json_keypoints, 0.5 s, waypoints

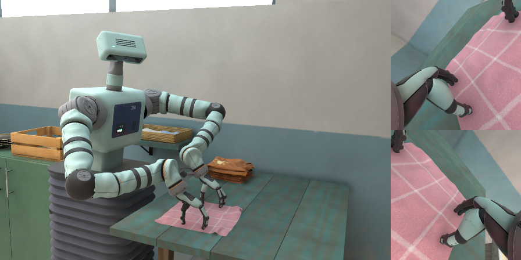R 472 -151 812, 0 0 -100, 100 5 0, 60, tips 12 4 104, 17 76 105, 3 78 105. L 456 53 812, 0 0 -100, -100 -6 0, 60, tips 13 -3 104, 18 -76 105, 3 -77 105. Base. Camera 944 -1212 1324, -40 90 -16, 91 41 3
{"right": {"points": [471.5, -150.5, 932.0, 431.9, -153.0, 811.9, 511.8, -148.6, 812.1], "thumb": [12.4, 4.0, 104.3], "index": [17.2, 75.7, 105.4], "middle": [3.5, 77.6, 104.8]}, "left": {"points": [456.2, 52.8, 932.0, 416.0, 50.7, 812.0, 496.3, 55.2, 812.0], "thumb": [12.9, -3.3, 104.5], "index": [18.0, -76.0, 105.5], "middle": [3.3, -76.8, 104.6]}, "base": [0.0, 0.0, 0.000]}

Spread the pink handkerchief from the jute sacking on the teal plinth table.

{"right": {"points": [472.3, -150.9, 929.0, 440.9, -152.7, 809.3, 501.4, -149.4, 808.7], "thumb": [12.4, 13.2, 104.3], "index": [17.3, 67.4, 105.4], "middle": [3.5, 66.7, 104.8]}, "left": {"points": [456.6, 53.2, 929.4, 427.2, 51.6, 809.8, 483.1, 54.7, 809.1], "thumb": [12.9, -18.1, 104.5], "index": [18.0, -65.4, 105.5], "middle": [3.2, -67.6, 105.1]}, "base": [0.0, 0.2, 0.000]}
